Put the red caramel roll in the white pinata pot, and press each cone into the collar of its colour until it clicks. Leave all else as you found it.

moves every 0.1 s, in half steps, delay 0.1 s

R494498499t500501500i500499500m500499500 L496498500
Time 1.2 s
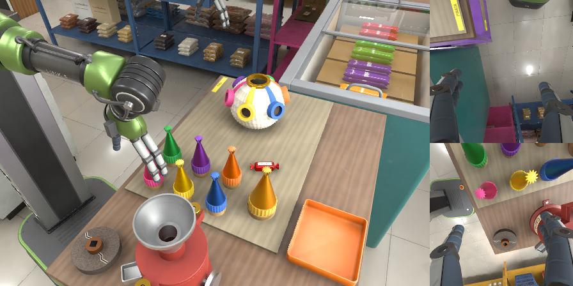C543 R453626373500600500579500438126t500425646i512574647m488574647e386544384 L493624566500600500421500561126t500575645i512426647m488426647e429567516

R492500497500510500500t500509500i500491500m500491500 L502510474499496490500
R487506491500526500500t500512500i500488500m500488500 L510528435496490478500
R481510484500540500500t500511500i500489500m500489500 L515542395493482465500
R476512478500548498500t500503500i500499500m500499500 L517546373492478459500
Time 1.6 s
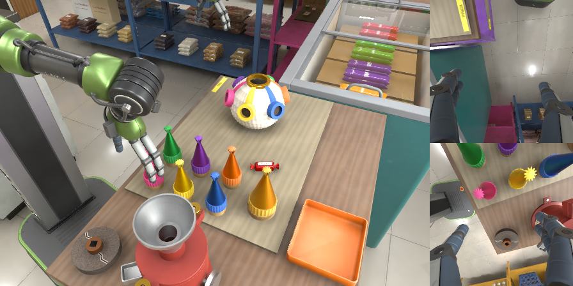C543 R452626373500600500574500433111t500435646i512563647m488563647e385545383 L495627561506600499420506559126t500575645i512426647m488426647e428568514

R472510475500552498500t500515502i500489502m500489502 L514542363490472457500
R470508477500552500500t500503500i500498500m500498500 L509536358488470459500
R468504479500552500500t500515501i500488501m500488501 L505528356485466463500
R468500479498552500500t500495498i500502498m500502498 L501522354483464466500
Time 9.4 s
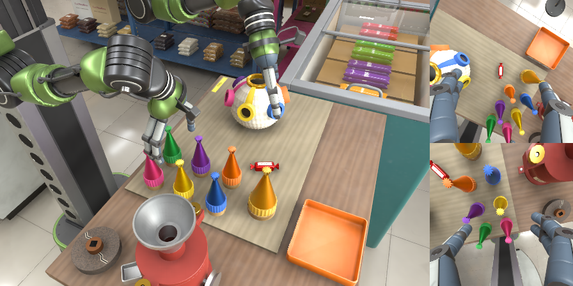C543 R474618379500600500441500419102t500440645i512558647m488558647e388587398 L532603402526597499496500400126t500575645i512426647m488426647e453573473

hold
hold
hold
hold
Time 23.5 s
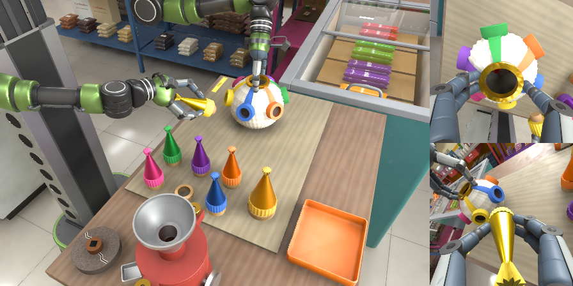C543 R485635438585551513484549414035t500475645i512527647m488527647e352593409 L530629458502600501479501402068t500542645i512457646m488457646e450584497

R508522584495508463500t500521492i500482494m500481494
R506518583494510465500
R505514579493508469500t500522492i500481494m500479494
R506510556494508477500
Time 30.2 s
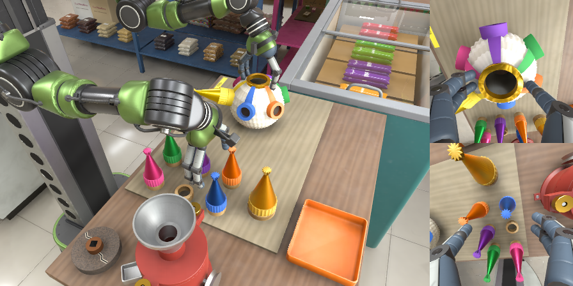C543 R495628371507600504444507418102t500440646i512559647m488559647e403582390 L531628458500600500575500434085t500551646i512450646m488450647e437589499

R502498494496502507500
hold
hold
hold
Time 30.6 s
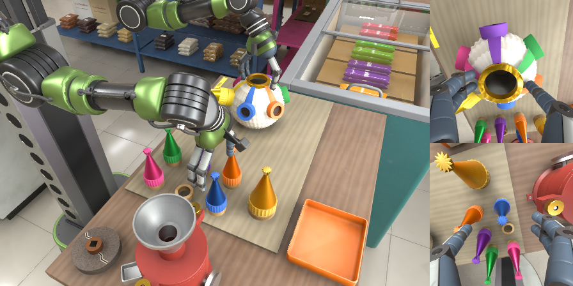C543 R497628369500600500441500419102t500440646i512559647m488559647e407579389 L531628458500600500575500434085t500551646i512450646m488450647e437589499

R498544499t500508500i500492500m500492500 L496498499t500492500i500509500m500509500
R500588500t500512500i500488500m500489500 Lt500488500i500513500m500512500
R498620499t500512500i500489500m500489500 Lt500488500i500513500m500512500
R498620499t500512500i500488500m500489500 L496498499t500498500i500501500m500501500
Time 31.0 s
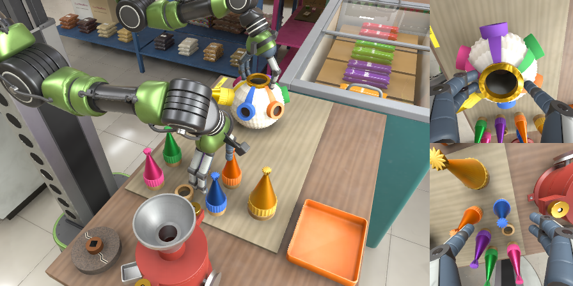C543 R497633369499600500441500419090t500446646i512553647m488553647e407579389 L530628458500600500575500434073t500545646i512456646m488455647e437589499

R496600499t500512500i500488500m500489500 Lt500497500i500502500m500502500
R496576501t500512500i500488500m500488500 Lt500496500i500503500m500502500
R496548501t500512500i500488500m500488500 Lt500494499i500505500m500505500
R498526501t500512500i500488500m500488500
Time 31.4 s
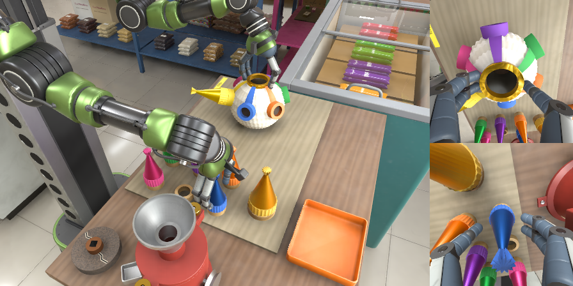C543 R497651368499600500441500419062t500460646i512539647m488540647e409578388 L531628458500600500575500434070t500544646i512457646m488457647e437589499

Rt500512500i500488500m500488500
Rt500511500i500488500m500488500 Lm500504500
R498496501t500505498i500496499m500497499 L498498501500500500500t500493500
R498488501
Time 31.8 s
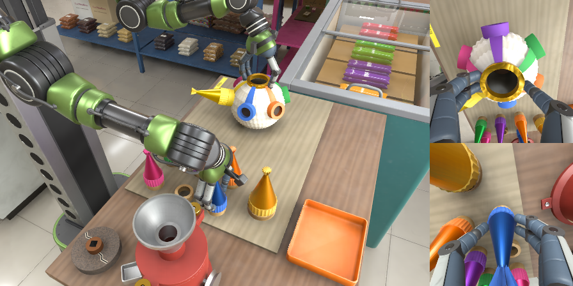C543 R497654368500600500441500419042t500470646i512530647m488529647e409578388 L530628458500600500575500434069t500544645i512458646m488458647e437589499

R498468501 L498496501
R495446503501500498500t500507499i500494499m500495499 L498494501500504500500
R489426516505498485500m500495499 L498494501500528500500t500492500i500504500m500504500
R478418531510494474500t500506499i500494499m500494499 L498494501500556500500t500491500i500505500m500505500
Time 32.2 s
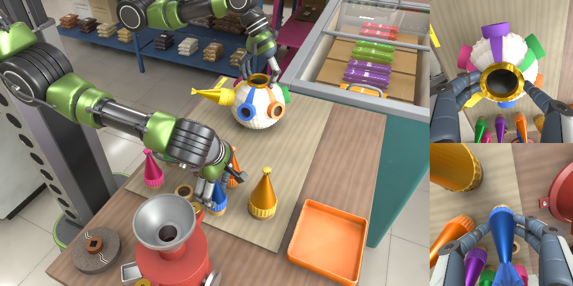C543 R497650368500600500441500419038t500473645i512528647m488528646e408579389 L530628458500600500575500433068t500544645i512459647m488459647e437589499

R471414548513490462500t500507499i500493499m500494499 L498494501501578498500t500489499i500507499m500506499
R468412559515486457500t500508498i500492498m500493499 L499496502499590498500i500509499m500508499
R467416567516486453500t500509498i500492498m500492499 L502496501499594498500t500490499i500511499m500509499
R472420573517486451500t500510497i500491498m500492498 L502494501498596499500t500489499m500510499
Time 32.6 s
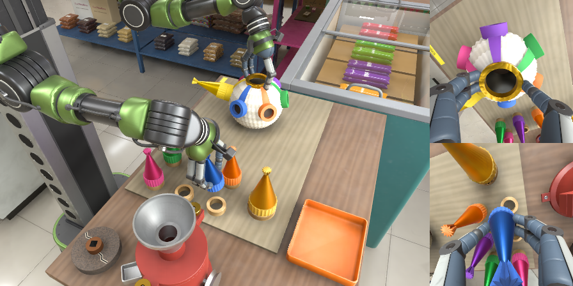C543 R494637375517598506446514417037t500474645i512527647m488527646e396585393 L530628458500600501547501412067t500542646i512458647m488458647e440588499

R483430578517486451500t500511497i500490498m500491498 L501496498498596499500
R494440582517486451500t500512497m500490498 L501494498498590499500
R509456588515486450500t500513496i500489497m500490497 L498494499498566499500
R518472593513488450500 L498496499
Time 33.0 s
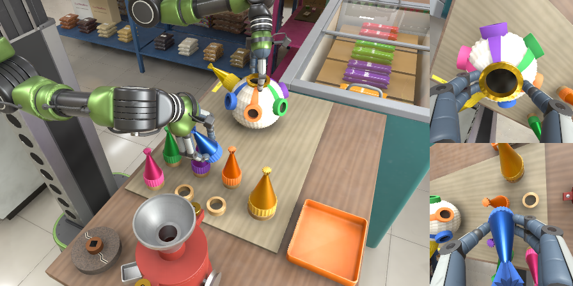C543 R492625387541590516459534416036t500474645i512527647m488527647e383590399 L530628458500600501498501400066t500542646i512458647m488458646e448585498

R522488601511490449500t500514496i500487497m500488497 L498504501
R520502608511492449500t500515496 L495514503
R512516614509494448500t500516495i500486496m500487496 L491524503
R503530616507498448500 L488534507
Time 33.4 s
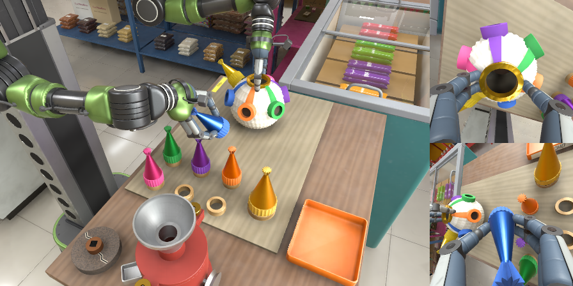C543 R496622402562574525476549416035t500474645i512527647m488527647e375592404 L530628458501600500482500402066t500542646i512459647m488459646e450584498

R492542617504502447500t500517494i500484495m500485496 L488534507i500509499m500507500
R482552616501508448500 L489534507499500504500t500491499i500506500m500505500
R472556619496512451500t500519494i500483495m500484496 Lt500494500i500504501m500503501
R466556621492516456500
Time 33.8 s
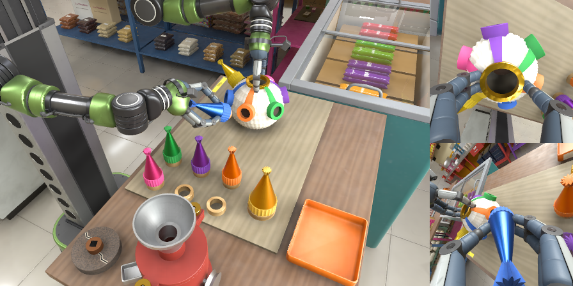C543 R496627421581552527491556418035t500475645i512527647m488527646e366593408 L530629458502600501481501402067t500543645i512459646m488459645e450584497

R462550624489520461500t500520493i500482494m500483495
R460544626487522467500 L492528506
R466536626483522474500t500521492i500480493m500481494
R470530619483520480500
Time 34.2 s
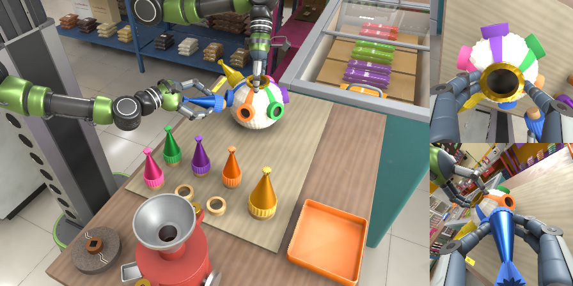C543 R491634441593533516496554416034t500475645i512527647m488527647e359593409 L530629458502600501481501402068t500544645i512458646m488458646e450584497

R482520587487514488500t500523492i500479493m500480494
R489512549
Rt500524491i500477492m500479493
R501500504498500499500
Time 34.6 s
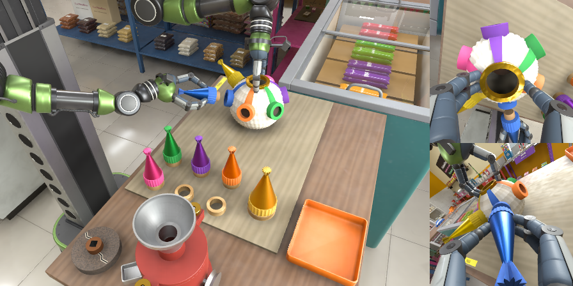C543 R487638456596526505492548413034t500475644i512527647m488527647e360594409 L530629458502600501481501402068t500544645i512458646m488458646e450584497

Rt500526489i500476491m500477492
hold
hold
Rt500528488i500474490m500475491
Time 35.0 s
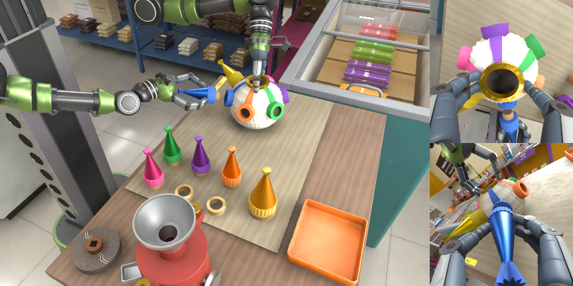C543 R487638456597526505492547412034t500475644i512527647m488527647e361594409 L530629458502600501481501402068t500544645i512458646m488458646e450584497

hold
R504500501
hold
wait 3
R508502500499506504500
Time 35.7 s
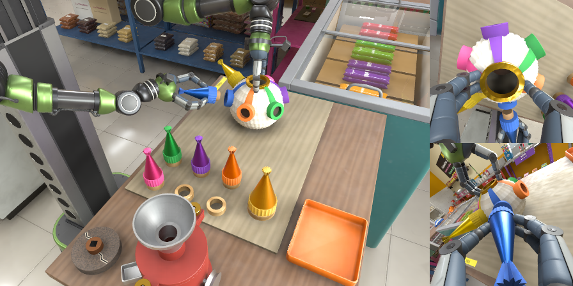C543 R487638456597526505492548412035t500475644i512527647m488527647e361594409 L530629458502600501481501402068t500544645i512458646m488458646e450584497

R516504501498510508500
R524506503
R529506502
R529508502
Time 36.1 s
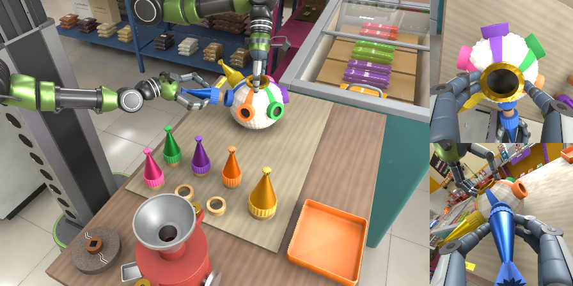C543 R490639456596528501487547412035t500475644i512527647m488527647e362594410 L530629458502600501481501402068t500544645i512458646m488458646e450584497

R527506502
R527506502
R526508504
R529508502
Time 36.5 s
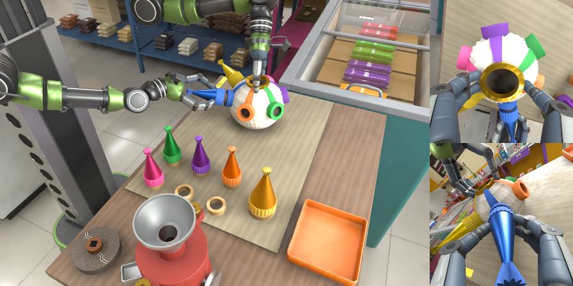C543 R494640456596529501487546412035t500475644i512527647m488527647e366593411 L530629458502600501481501402068t500544645i512458646m488458646e450584497

R530508503
R529508502i500473489m500474490
R530508503
R530508503499500502500t500528488i500474491m500475491
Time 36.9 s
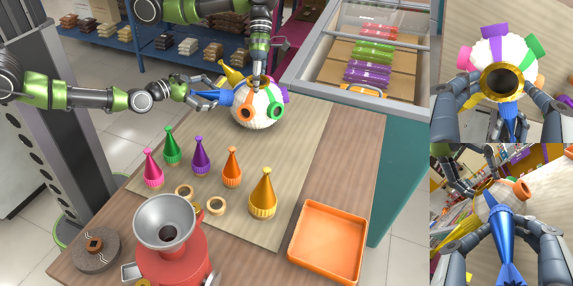C543 R496641456596528501487546412032t500477643i512527646m488527646e370593413 L530629458502600501481501402069t500543645i512457647m488457646e450584497

R526508504
R514506502
R502502501
R498502501
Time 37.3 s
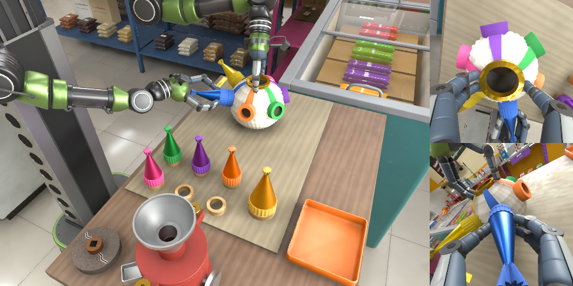C543 R496641456596529501487546412032t500478643i512527646m488527646e371593413 L529629458502600501481501402070t500543645i512457647m488457646e450584497

R494500500
R494500500
R494500500
hold
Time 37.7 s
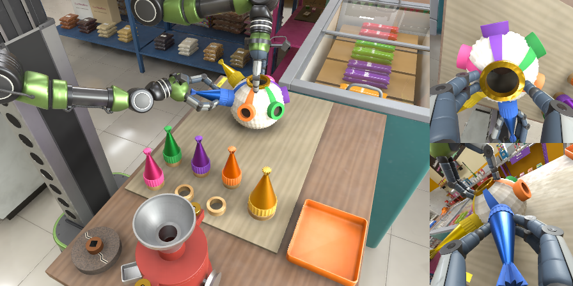C543 R496641456596529501487546412032t500477643i512527647m488527647e370593412 L530629458501600501481501402070t500544645i512457646m488457646e450584498

hold
hold
Rt500521491i500479493m500479493 L497518503t500493500i500506500
R498502499t500507498i500493498m500493498 L500510500t500496500i500503500m500502500
Rt500499500i500501500m500501500 L502502499t500502500i500497500m500497500
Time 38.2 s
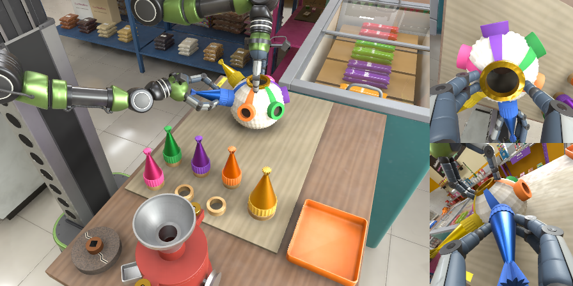C543 R496640457596529501487546412034t500477643i512528647m488528647e369593412 L530629458501600501481501402070t500544645i512457646m488457646e450584498

R492502500t500498500i500503500m500503500 L505496497t500507500i500493500m500493500
R475496499t500498500i500504500m500504500 L505496497t500508500i500493500m500493500
R458488494t500497500i500505500m500505500 Lt500507500i500494500m500494500
R459478475501494502500t500487501i500511500m500511500 Lt500503500i500497500m500498500
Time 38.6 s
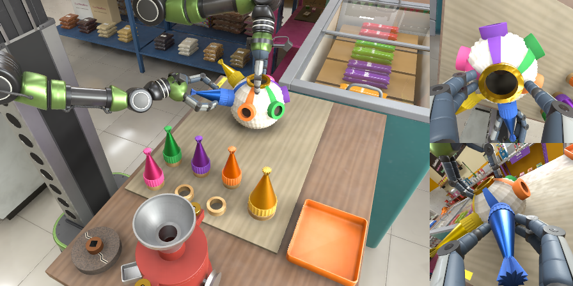C543 R495640456596529501487546412040t500474644i512531647m488531647e368593412 L531629458500600500481500402082t500550645i512451646m488451646e451584497

R473472450504488507500t500478501i500517499m500517499 L496494501500494500500t500500501i500499500
R498468424505482512500t500472501i500523499m500523499 L494496500500462500500t500499500
R514470406505478518500t500478500i500519499m500519499 L496498499500424500500i500501500
R527468395505476525500 L498502499500394500500
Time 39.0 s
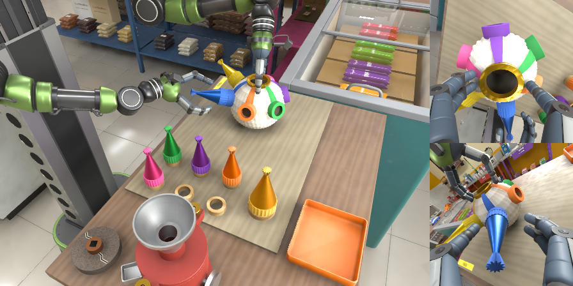C543 R491636449594533508491548412084t500449645i512551647m488551647e360594409 L531628458500600500491500400085t500551646i512449646m488450646e450584497

R534466389503474530500t500494500 L498500499501380498500
R536462388502476534500i500502500m500502500 L498500499499376498500
R536460388499478537500 L498498499499382498500
R532460393498482541500 L499496498499414498500
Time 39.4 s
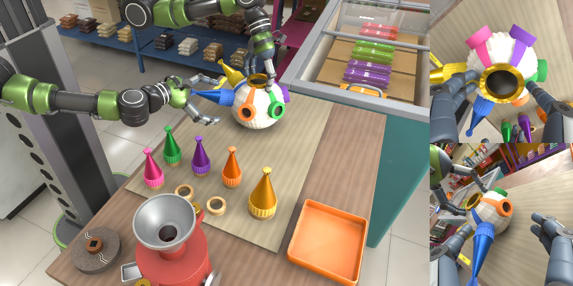C543 R497630432586546522496549413101t500440645i512559646m488558646e363594409 L531628458499600501552501415084t500551645i512450646m488450646e442588499

R531460397496486543500 L499496498
R529464404496490543500
R525468409493492544500
R520474418493496544500
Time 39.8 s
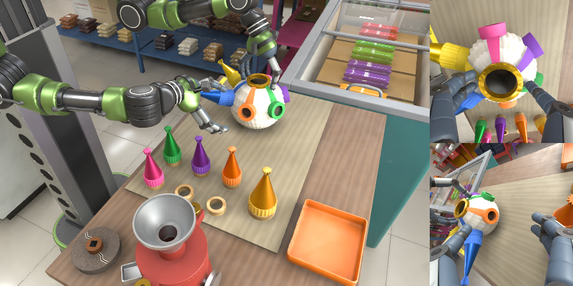C543 R502625416572564527493546411102t500440645i512559646m488559646e375593406 L531628458500600500575500433084t500551645i512450646m488450646e438589498

R518478426491500543500
R516486434489502545500
R514492439487504544500
R514500448486508546500
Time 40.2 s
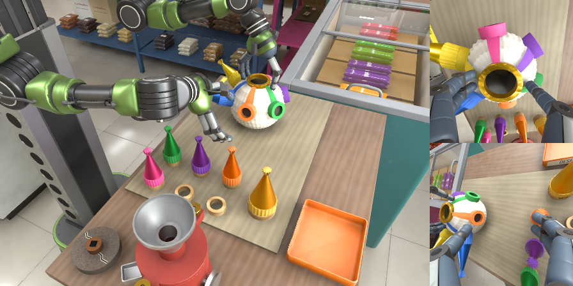C543 R505622404554580525483539409102t500440645i512559646m488559646e388590401 L531628458500600500575500433084t500551645i512450646m488450646e438589498

R512508453486510546500
R512512460484512545500
R510516466482512545500
R509518469482512545500
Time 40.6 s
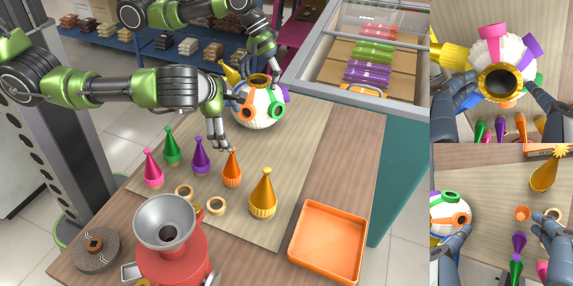C543 R507624397533593516470526408102t500440645i512559646m488559646e399585398 L531628458500600500575500433084t500551645i512450646m488450646e437589498

R506518473482514545500
R506518475482514545500
R505516476483514541500
R503510484487510529500
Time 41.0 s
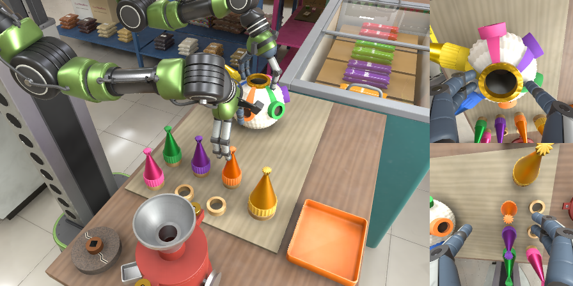C543 R508627392510599505459508409102t500440645i512559646m488559646e410579396 L531628458500600500575500433084t500551645i512450646m488450646e437589498

hold
hold
hold
hold
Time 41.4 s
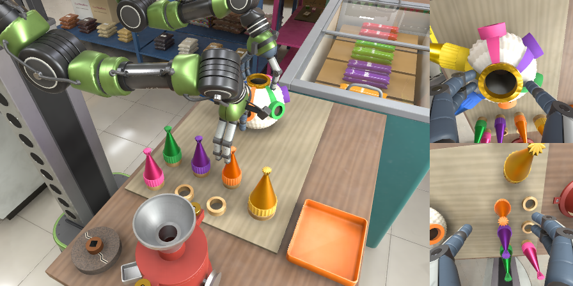C543 R508628390500600500456500410102t500440645i512559646m488559646e416575396 L531628458500600500575500433084t500551645i512450646m488450646e437589498

hold
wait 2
R494500498
hold
hold
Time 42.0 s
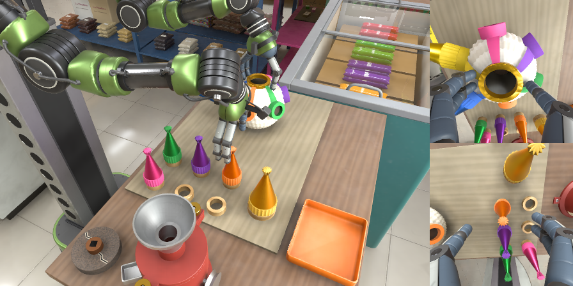C543 R508628390500600500456500410102t500440645i512559646m488559646e416575396 L531628458500600500575500433084t500551645i512450646m488450646e437589498

R496498501
hold
hold
R498542499t500509500i500491500m500491500 Lt500491500i500509500m500509500
R499586498t500513500i500488500m500487500 Lt500488500i500512500m500513500
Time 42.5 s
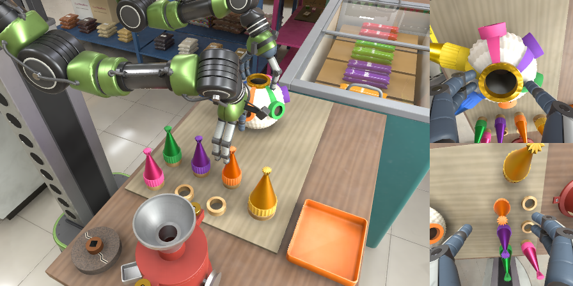C543 R508628390500600500456500410102t500440645i512559646m488559646e416575396 L531628458500600500575500433084t500551645i512450646m488450646e437589498

R499618498t500513500i500488500m500488500 Lt500488500i500512500m500513500
R499618498t500512500i500488500m500488500 L496498499t500499500i500501500m500501500
R498598499t500512500i500488500m500488500 Lt500497500i500502500m500502500
R498574499t500512500i500488500m500488500 Lt500496500i500502500
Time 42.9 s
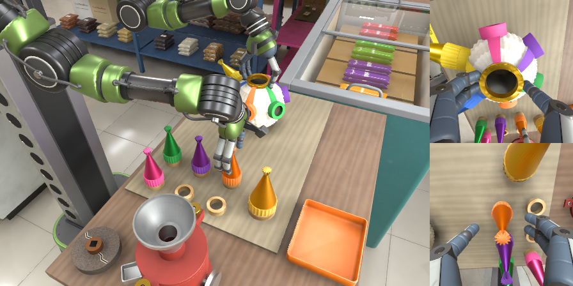C543 R508644390500600500456500410074t500454645i512546647m488546646e417574395 L531628458500600500575500433069t500543645i512458647m488458646e437589498

R496548501t500512500i500488500m500488500 Lt500493500i500505500m500505500
R496526501t500512500i500488500m500488500 Li500506500
Rt500512500i500488500m500488500 Lm500506500
Rt500507500i500492500m500493500 Lt500493499i500506500m500506500
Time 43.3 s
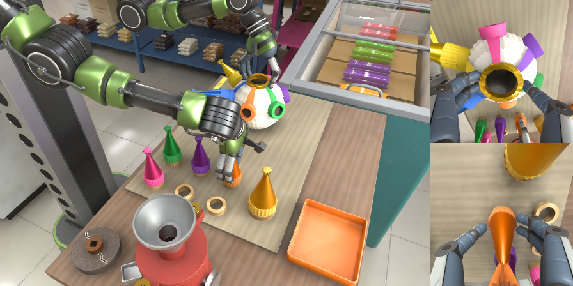C543 R508654390500600500456500410046t500469645i512532647m488531647e420572394 L531628458500600500575500433068t500543646i512457647m488458646e437589498

R496496499t500504498i500498499m500497499 L498498499t500491499i500507500m500507500
R496490499 L498496499
R498468499 L498494499t500490499i500508500m500508500
R498448501501500498500t500507499i500495499m500495499 L498492501498504499500t500489499i500509499m500509499
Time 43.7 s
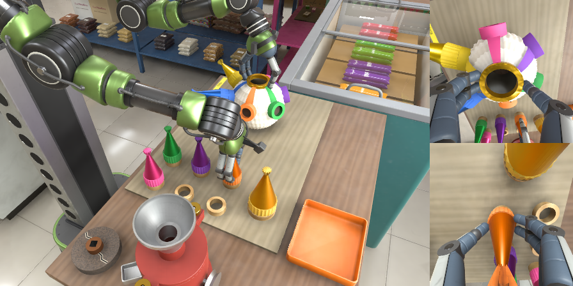C543 R508653390500600500456500410041t500471645i512529646m488529647e419572394 L531628458500600500575501433067t500542645i512458647m488458647e438589498

R493436508506496487500m500494499 L498492501498528499500t500488499i500510499m500510499
R487438517511492472500t500507499i500494499 L498494501498558499500
R484446524516488461500i500494499m500493499 L498494501499580498500
R486454531518486455500t500508498i500494499m500493499 L498494499499592498500
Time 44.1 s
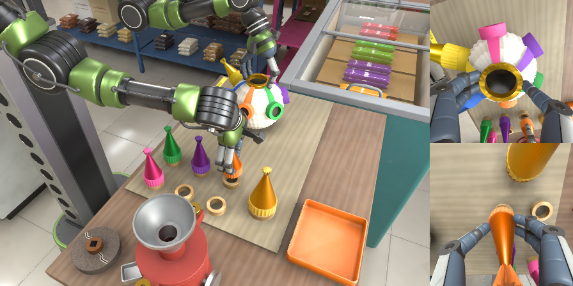C543 R508645391506600502457504410038t500473645i512528646m488528646e414577395 L530628458499600500566501425066t500541646i512458647m488458647e438589499

R490460534518486453500t500509498i500493499m500492498 L499494498499596498500
R488466538518486453500 L501494498498598499500
R490466541516488453500t500511497i500492498m500491498 L501496498498598499500
R489466545516488453500 L501496498498592499500
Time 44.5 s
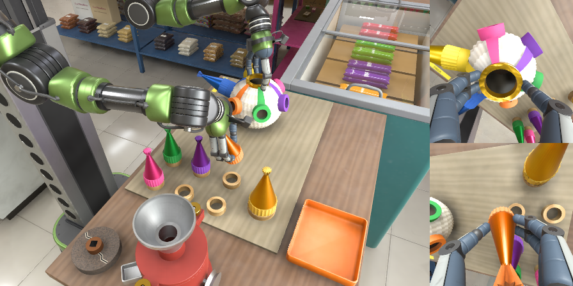C543 R507638396529595513468522408037t500473645i512527646m488527646e401584397 L530628458500600501522501402066t500541646i512459647m488458647e444587498

R489466549514490452500t500512497i500490498m500489498 L498496499498568499500
R488466553515492450500 L495498503
R486468559515492450500t500514496i500489497m500488497 L495504503
R485470564513494450500t500515496i500488497m500487497 L493514504
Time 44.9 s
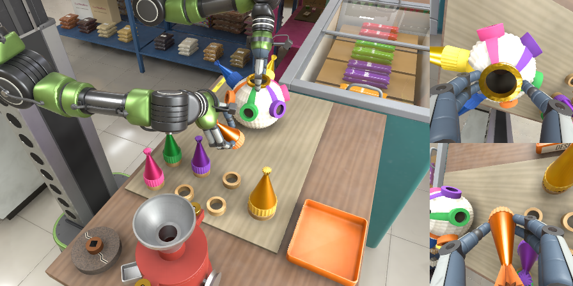C543 R506633404552583523481537409036t500474645i512527646m488527647e391589400 L531628458500600500481500402065t500541646i512459646m488458647e451584497

R480478573513498450500 L491524503
R473488582511502449500t500516495i500486497m500485496 L488534505
R462500591511506449500 L488534505
R454514597509510450500t500518494i500485496m500484495 L488532505499500504500t500493499i500506500m500506500
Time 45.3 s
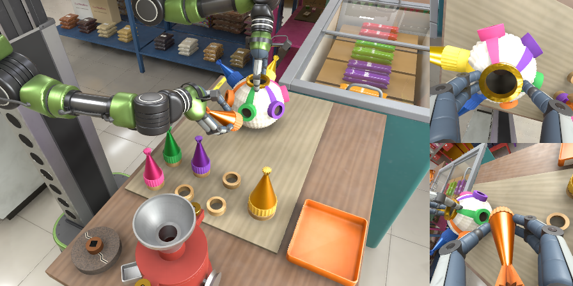C543 R504629415571564529495546412035t500474645i512527646m488527647e380592405 L530628458502600501479501402066t500541646i512459646m488459646e450584497

R443526606506516452500 Lt500495500i500504501m500505501
R439536613503520455500t500519493i500484495m500483495
R437540619501526461500
R442540623498528466500t500521493i500483495m500482495
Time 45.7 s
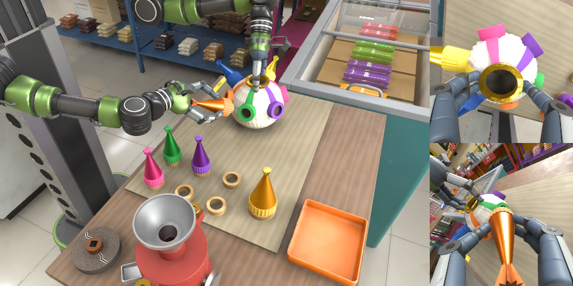C543 R496631432588541526502551414035t500474645i512527647m488527647e365593409 L530629458502600501478502402067t500542645i512458646m488458646e450584497

R453538622495530475500i500482495m500481494
R464536612492528485500t500522492i500481494m500480494
R478528581492520493500
Rt500523491i500480493m500479493
